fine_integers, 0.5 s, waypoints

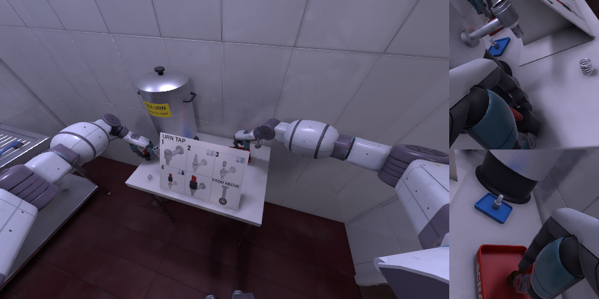R 732 -175 64, 7 7 -100, 70 71 10, 0, tips 22 43 153, 24 72 155, 9 55 82. L 773 376 37, 0 1 -100, 6 100 1, 32, tips 20 -31 153, 34 -84 154, 9 -84 154. Base. Camera 140 -10 721, 67 -8 -74, -12 -99 0
73202,-17521,6428,11783,28727,1455,0,2181,4340,15280,2415,7167,15476,868,5514,8171,77316,37622,3704,-943,-31375,-93,3189,2048,-3144,15294,3357,-8379,15438,854,-8366,15436,0,0,0

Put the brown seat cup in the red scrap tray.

73199,-17495,5426,11779,28723,1458,10,2246,4690,15187,2528,6784,15348,867,5514,8136,77313,37622,3717,-943,-31375,-91,1700,2281,-5168,14789,3190,-7218,15141,821,-7408,15084,-2,5,0
